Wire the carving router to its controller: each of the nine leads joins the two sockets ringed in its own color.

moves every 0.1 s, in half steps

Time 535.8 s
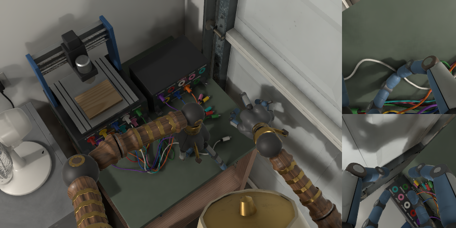C560 R564842452490555583408528471063t500459679i540500679m500541679r459500679e632840319 L510874423500600500444500417000t500508662i646500657m500491662r354500657e427785363

Lt500496501m500504501
Lt500496500m500505501
Lt500498498m500503497
Lt500494495i495500504m500509493r505500504
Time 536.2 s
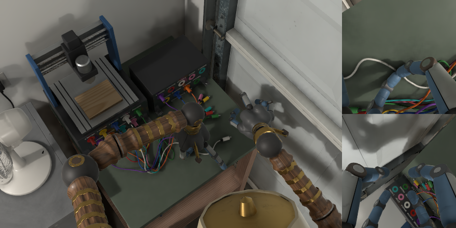C560 R564841452490555583408528471063t500459679i540500679m500541679r459500679e632840319 L510873423500600500444500417000t500508664i646500657m500491664r354500657e426785363

Lt500491493i492500506m500513490r507500506
Lt500491493i492500506m500514490r508500506
Lt500491493i492500506r508500506
Li492500506r508500506
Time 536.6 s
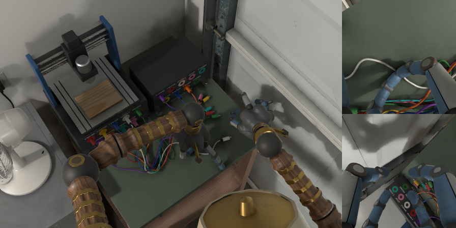C560 R564842452490555583408528471063t500459679i540500679m500541679r459500679e632840319 L510874423499600501444500417000t500507664i638500664m500491664r357500660e427785363

Li492500505
Li492500505r508500506
Li492500505
L498492496i492500505
L498470496
